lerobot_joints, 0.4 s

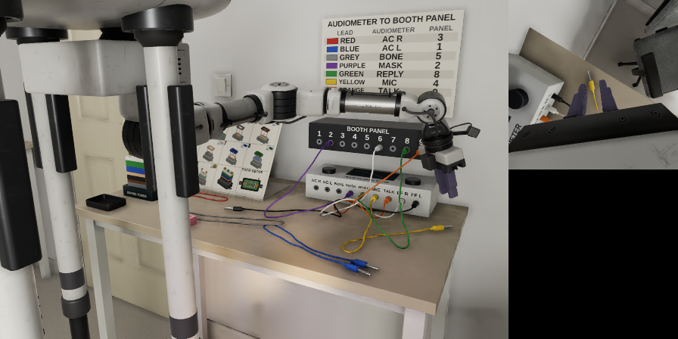R joints 10 97 95 69 -88 -72 -33, 743 -493 113, 22 -24 -95, -73 -68 0, 23. Torso joints 664. Base. Camera -361 -603 438, 82 51 -26, 52 -85 -1
{"j1.pos": 9.7, "j2.pos": 96.9, "j3.pos": 95.1, "j4.pos": 69.0, "j5.pos": -88.2, "j6.pos": -71.7, "j7.pos": -33.2, "grip.pos": 21, "t1.pos": 664.0, "forward.pos": 0.0, "left.pos": 0.0, "turn_left.pos": 0.0}

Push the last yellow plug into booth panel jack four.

{"j1.pos": 6.1, "j2.pos": 93.2, "j3.pos": 96.7, "j4.pos": 73.8, "j5.pos": -84.0, "j6.pos": -68.3, "j7.pos": -35.0, "grip.pos": 21, "t1.pos": 664.1, "forward.pos": 0.0, "left.pos": 0.0, "turn_left.pos": 0.0}
